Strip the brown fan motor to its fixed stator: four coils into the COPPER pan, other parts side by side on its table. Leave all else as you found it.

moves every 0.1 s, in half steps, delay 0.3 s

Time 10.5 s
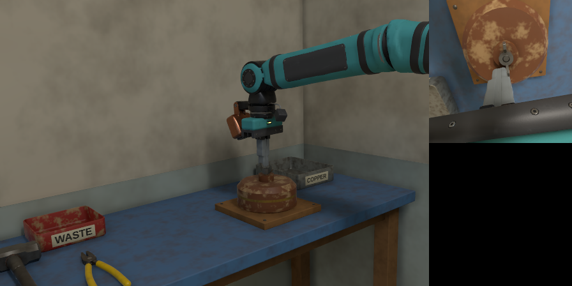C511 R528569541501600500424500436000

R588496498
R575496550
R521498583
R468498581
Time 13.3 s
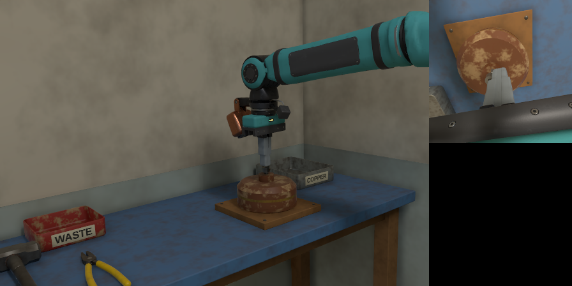C511 R530565528500600500424500436000

R500496500508506506540
R500496503518512515540
R501492506534518525540
R504490508546524532523
R504488511555530536500
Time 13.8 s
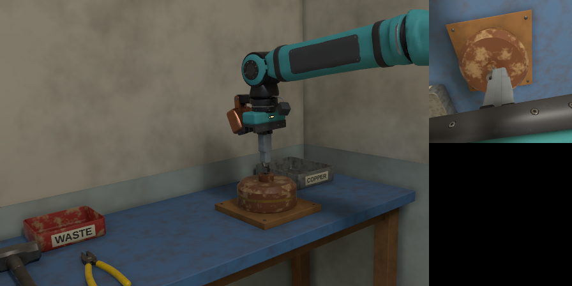C511 R530564529500600500423500436000

R505488513560532536500
R508486514562532533500
R507486513562530529500
R508488511556526522500
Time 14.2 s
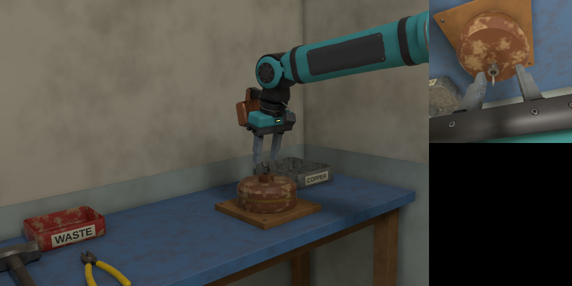C511 R530563530485595526415501447046

R506494507545520517500
R503512510530512511500
R498532512517506506500
R497542516
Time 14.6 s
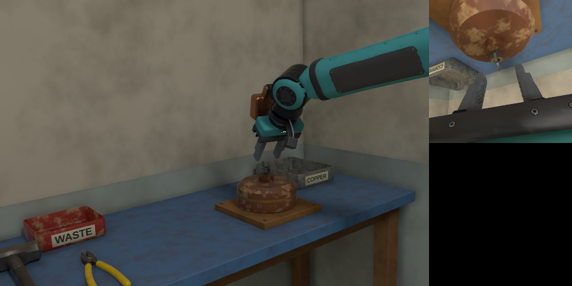C511 R531561533478576561406500465046

R498540512
R500524506
hold
hold
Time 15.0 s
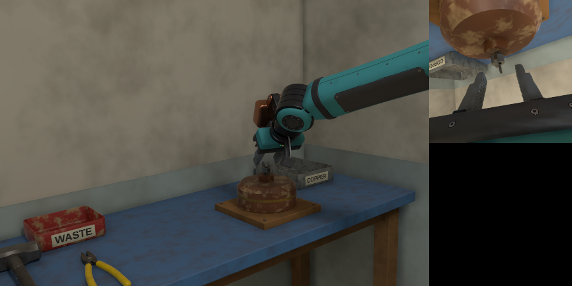C511 R531565535478566572405500470046

hold
R503496499500500500460
R503496499499500502460
R503496499499500502464
